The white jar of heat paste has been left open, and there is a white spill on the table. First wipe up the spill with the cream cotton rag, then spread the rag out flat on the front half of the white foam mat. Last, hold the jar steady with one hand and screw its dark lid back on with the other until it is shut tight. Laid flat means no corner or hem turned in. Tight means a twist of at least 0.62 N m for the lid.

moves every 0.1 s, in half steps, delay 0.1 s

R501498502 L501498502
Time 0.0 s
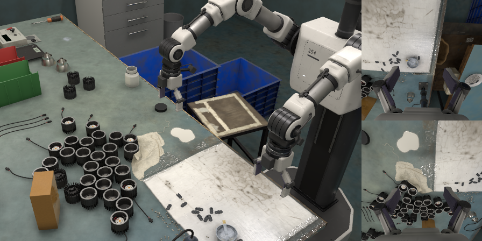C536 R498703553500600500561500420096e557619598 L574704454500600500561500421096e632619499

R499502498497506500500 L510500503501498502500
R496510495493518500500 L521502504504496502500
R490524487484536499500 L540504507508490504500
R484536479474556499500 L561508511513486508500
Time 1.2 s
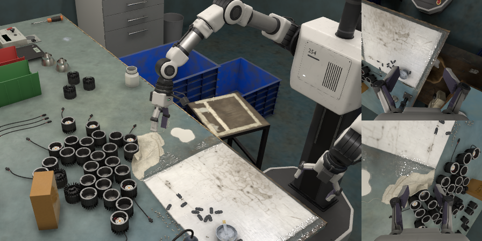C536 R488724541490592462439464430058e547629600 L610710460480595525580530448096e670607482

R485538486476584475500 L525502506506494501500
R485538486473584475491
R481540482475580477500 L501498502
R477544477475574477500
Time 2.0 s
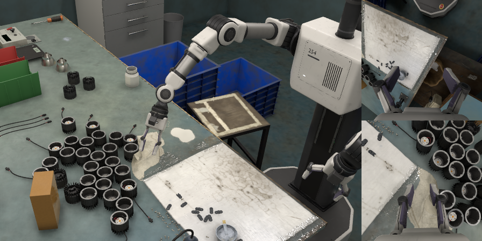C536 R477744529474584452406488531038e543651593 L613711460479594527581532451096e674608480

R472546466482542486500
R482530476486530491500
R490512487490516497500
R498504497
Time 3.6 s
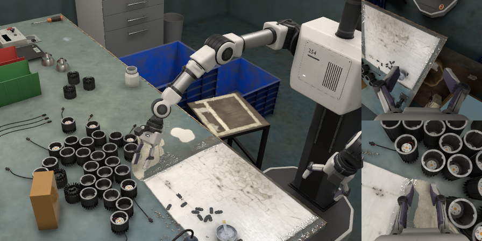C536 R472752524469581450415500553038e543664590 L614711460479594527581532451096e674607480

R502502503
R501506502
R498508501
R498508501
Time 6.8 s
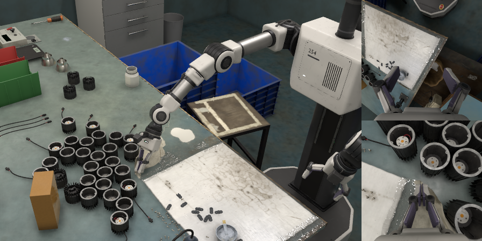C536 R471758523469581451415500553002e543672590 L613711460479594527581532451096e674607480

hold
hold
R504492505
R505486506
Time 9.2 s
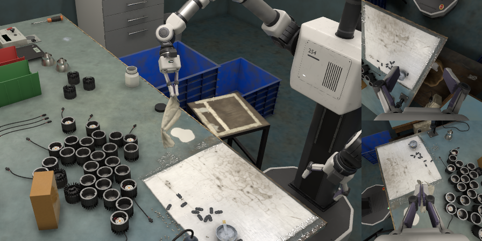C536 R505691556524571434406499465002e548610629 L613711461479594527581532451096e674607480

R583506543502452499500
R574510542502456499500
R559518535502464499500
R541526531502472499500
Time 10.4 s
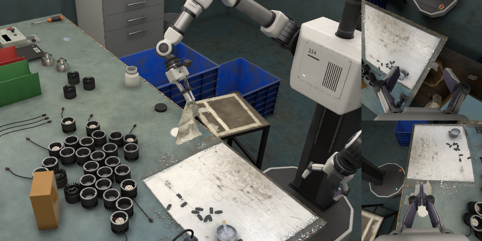C536 R515715578548570448426500432002e538623638 L613711461479594527581532451096e674607480

R471552542
R471552542
R470550540
R470552540
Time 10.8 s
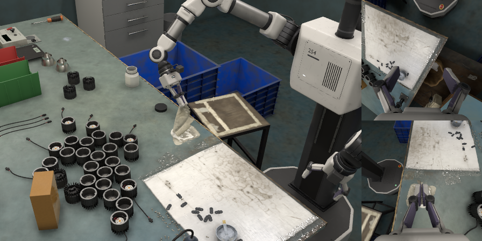C536 R508726586548570448426500432002e533632641 L613711461479594527581532451096e674607480

R472550539502500503500
R473548538505500504500
R473544538508500507500
R475542537509500508500
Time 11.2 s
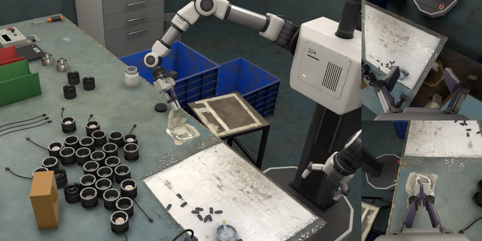C536 R502736595547573450426501432002e529641643 L613711461479594527581532451096e674607480

R477542535510500510500
R475542534510500510500
R477536533510500510500
R480532530509500508500
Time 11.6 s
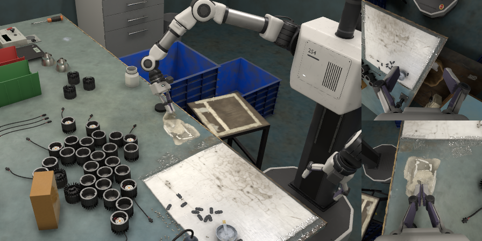C536 R497745602542579455426501432002e528647644 L613711461479594527581532451096e674607480

R485526524506500508500
R491518517504500505500
R494508509502500503500
R498504504
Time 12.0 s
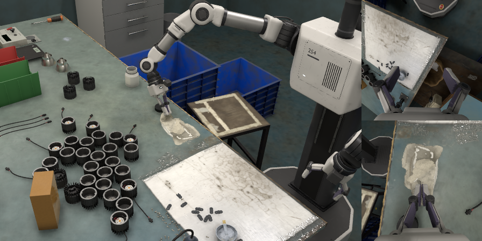C536 R494750606539582458426500432002e527650645 L613711461479594527581532451096e674607480

R501500502501500502500
hold
R506494498
R506490495
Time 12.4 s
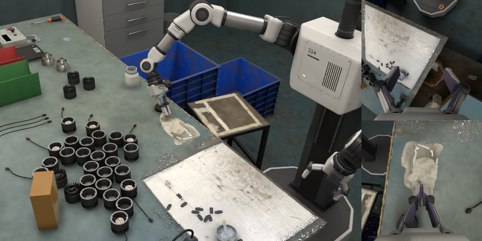C536 R494750606539582458426500433002e527650645 L613711461479594527581532451096e674607480

R510482490
R514472485
R520462477
R525454473
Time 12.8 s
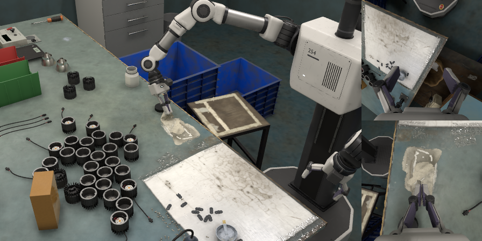C536 R496745602539582458426500433002e528644644 L613711461479594527581532451096e674607480

R527450472
R525450473
R517468482
hold
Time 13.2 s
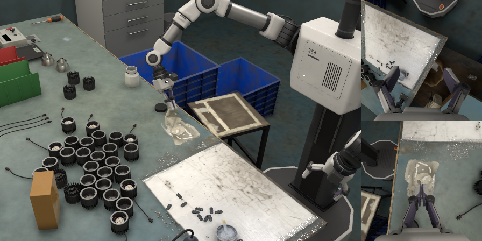C536 R501736597538582458426500433002e531636644 L613711461479594527581532451096e674607480

hold
hold
hold
hold
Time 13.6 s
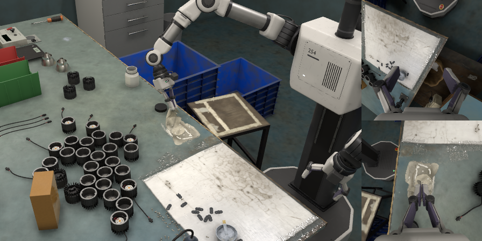C536 R501736597539582458426500432002e531636644 L613711461479594527581532451096e674607480

R503498498
hold
R502498499
hold
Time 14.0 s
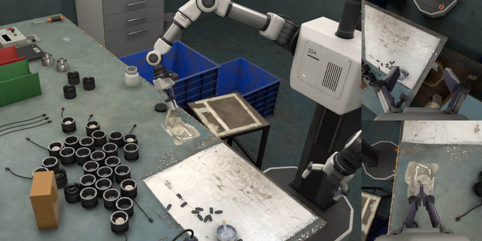C536 R501736596539582458426500432002e531636644 L613711461479594527581532451096e674607480

hold
hold
R513476488
R522456473
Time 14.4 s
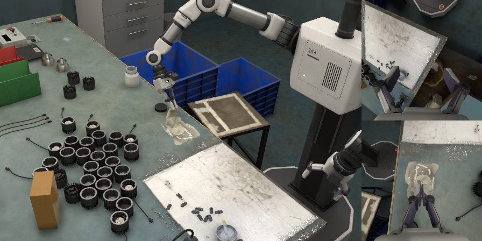C536 R501735595539582458426500433002e532635643 L613711461479594527581532451096e674607480

R529444465499500498500
R532444466496500495500
R532442463492498493500
R533442460490498490500
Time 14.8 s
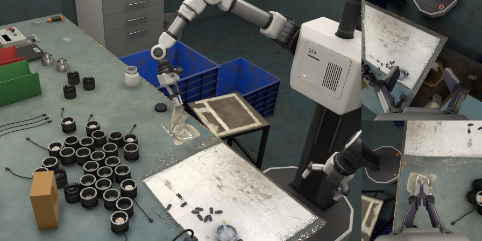C536 R507723588540580456426500432002e536626641 L613711461479594527581532451096e674607480

R534442459489500488500
R536440458487500490500
R535442456487500490500
R535444456489500488500
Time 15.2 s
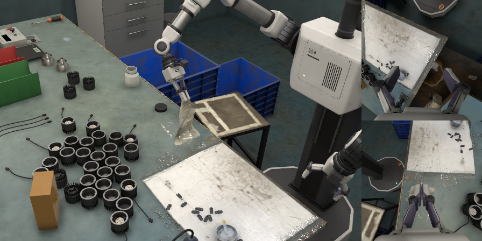C536 R514711579546574450426500432002e540620638 L613711461479594527581532451096e674607480

R534444452490500490500
R535448451492500493500
R536448448492500493500
R534450446492500493500
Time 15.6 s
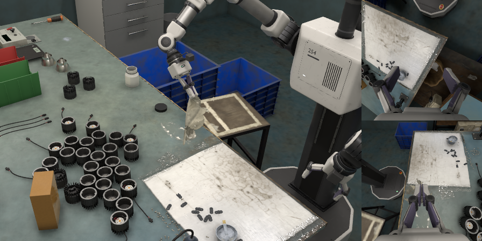C536 R521700568550569447426501433002e545613632 L613711461479594527581532451096e674607480

R533454445494500495500
R530460444494500495500
R531468441494500495500
R528476438494500495500
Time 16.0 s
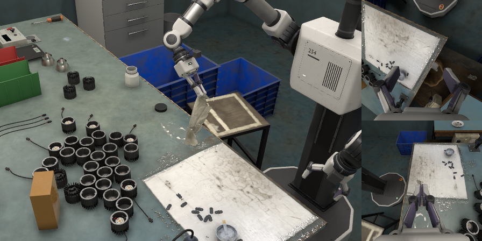C536 R527692556552565444426501432002e551609623 L613711461479594527581532451096e674607480

R524484442495500496500
R518492451495500496500
R512496466
R507496480
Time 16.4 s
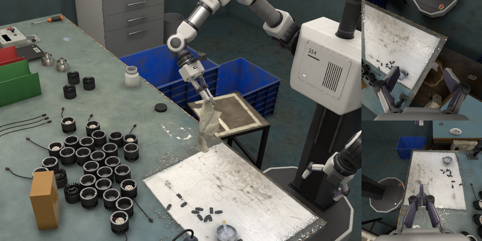C536 R531690545553562443426501432002e555610614 L613711460479594527581532451096e674607480

R504498492497500500500
hold
hold
hold
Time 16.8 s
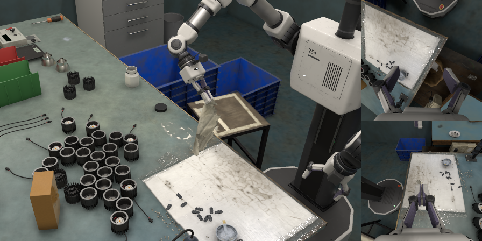C536 R532690543553562442426500432002e555610613 L613711460479594527581532451096e674607480

hold
hold
R501500504
R499500506
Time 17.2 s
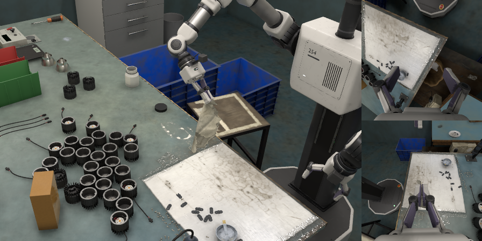C536 R532690544553562442426500432002e555610613 L613711460479594527581532451096e674607480

hold
hold
R501498502
hold
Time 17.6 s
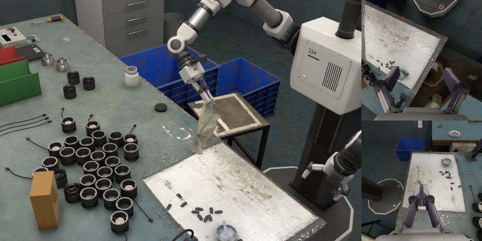C536 R531690544553562442426500432002e555610613 L613711460479594527581532451096e674607480

hold
hold
hold
hold
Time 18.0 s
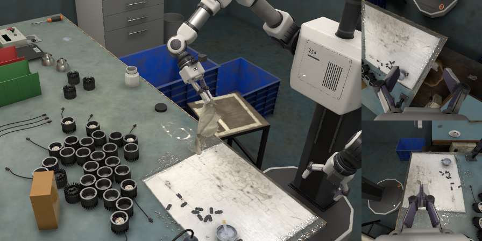C536 R531690544553562442426500432002e555610613 L613711460479594527581532451096e674607480

hold
hold
hold
hold
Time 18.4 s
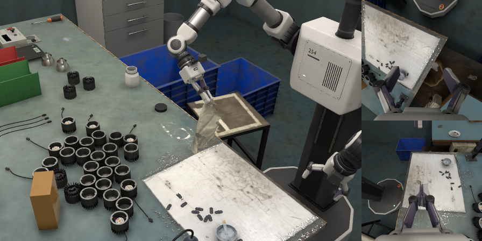C536 R531690544553562442426500432002e555610613 L613711460479594527581532451096e674607480

hold
hold
R501498504
R496498511
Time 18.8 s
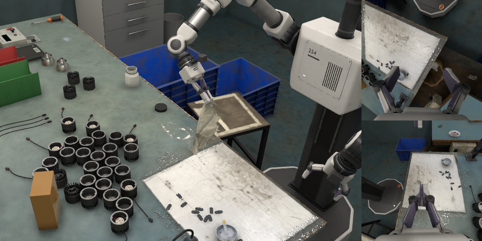C536 R531690544553562442426500432002e555610613 L613711460479594527581532451096e674607480

R491498522501500502500
R482500539
R471500555504500502500
R457500573505500504500
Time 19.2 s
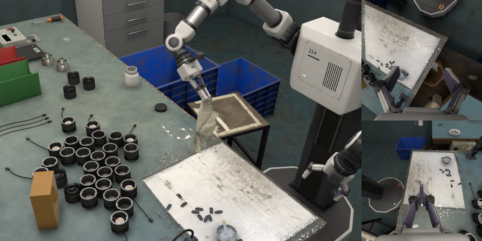C536 R527690551553563443426500433002e552610620 L614711460479594527581532451096e674607480

R451500585
R451500590504498505500
R449500592506498505500
R449500592508500507500
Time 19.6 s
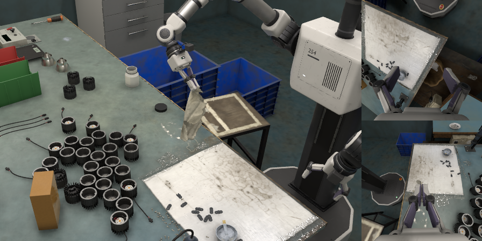C536 R517690569551565444426500432002e546612635 L613711461479594527581532451096e674607480

R449500592506500505500
R451500590506498505500
R449502589506498505500
R454502582
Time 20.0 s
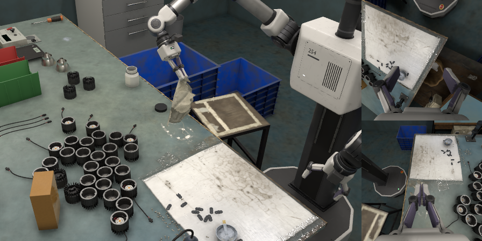C536 R506691588549569446426500432002e542617649 L613711461479594527581532451096e674607480

R456504578505500504500
R460506570
R466508561
R475514549
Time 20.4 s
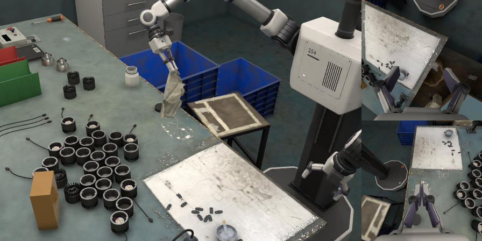C536 R497692603548570447426500433002e539622658 L613710461479594527581532451096e674607480

R481520537
R490526520
R499534506
R513542490
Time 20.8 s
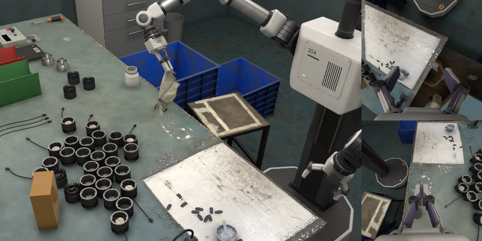C536 R494698608548571448426500432002e537627659 L613710461479594527581532451096e674607480

R521546479
R529548468
R532550463
R534552459
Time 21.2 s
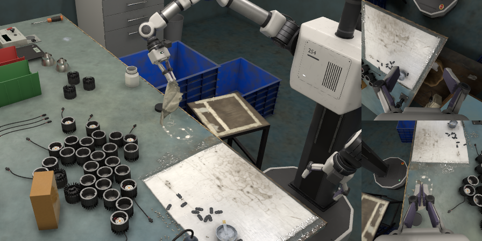C536 R499709601548571448426501432002e535629655 L613711461479594527581532451096e674607480

R536554458
R534552459
R534552459
R534552459
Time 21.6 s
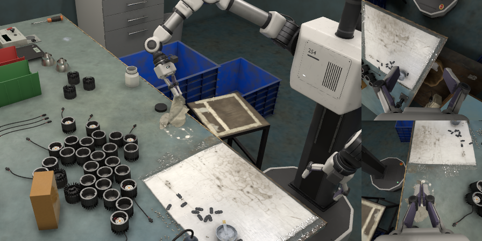C536 R507722591548571448427501432002e534631647 L613711461479594527581532451096e674607480

R534550462
R534550462501500502500
R533548460502500503500
R531546461504500505500
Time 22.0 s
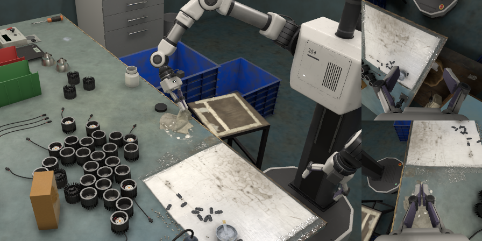C536 R513732584548572449427501432002e533634637 L613711461479594527581532451096e674607480

R531544464505500506500
R529542465506502508500
R530540467507502510500
R529538468507500510500
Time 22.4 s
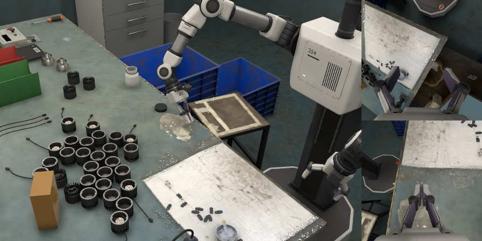C536 R519742576544576453426501432002e534635627 L613711461479594527581532451096e674607480

R529538468509500508500
R524534472508500507500
R520526477505500506500
R514518485504500505500
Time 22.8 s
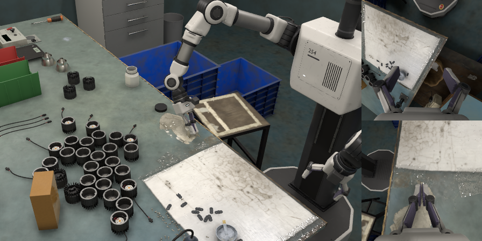C536 R524749570540581457427501432002e536637617 L613711460479594527581532451096e674607480

R508510491
R505504496
R503500500
hold
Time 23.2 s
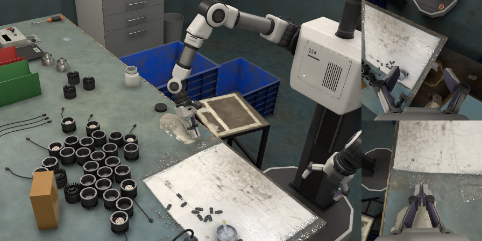C536 R525751568539582458426501432002e536638614 L613711461479594527581532451096e674607480

hold
hold
hold
hold
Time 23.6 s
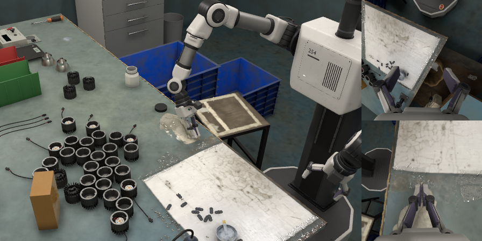C536 R525751568539582458426501432002e536638614 L613711460479594527581532451096e674607480

hold
R498500507501500502500
R492500513502500503500
R485502524504500505500
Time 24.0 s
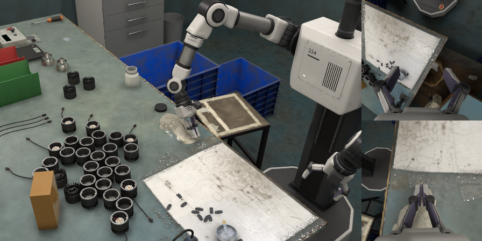C536 R524751569538583459426500432002e536638615 L613711460479594527581532451096e674607480

R480504530506500505500
R477508535508500507500
R477512535508500507500
R482518529
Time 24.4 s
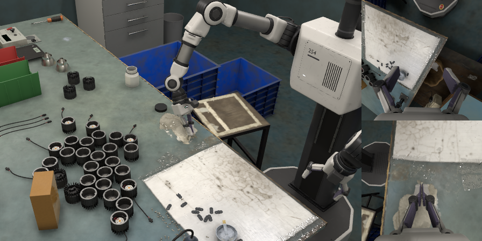C536 R519753576535586462426500433002e534638620 L613711461479594527581532451096e674607480

R487522522502500503500
R492522519
R494518515
R496512511
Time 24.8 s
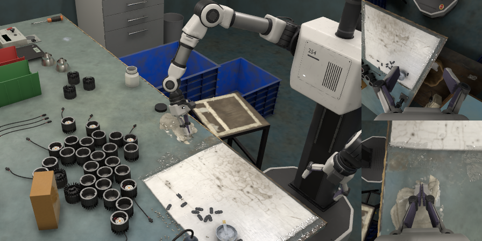C536 R516757580534586463426500433002e532642622 L613711461479594527581532451096e674607480

R496506508
R494500512
R489494516
R481486522
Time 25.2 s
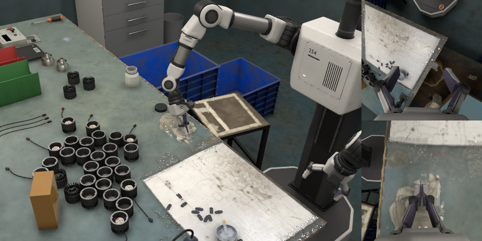C536 R515757582534587463426500433002e532643624 L613711460479594527581532451096e674607480

R477482525
R476484528
R478494527
R478506524
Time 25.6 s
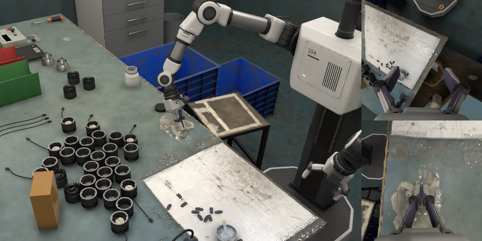C536 R509755588534586463426500433002e530643630 L613710461479594527581532451096e674607480

R479514521
R483516518
R488514514
R490508507
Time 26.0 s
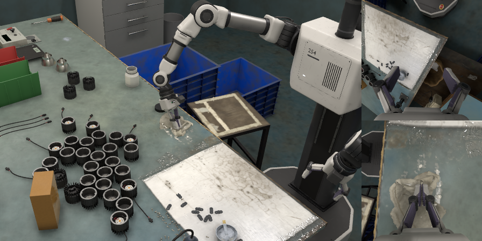C536 R505758591534586463426500433002e529647632 L613711461479594527581532451096e674607480

R493504500
R492504493
R489506488
R488506484
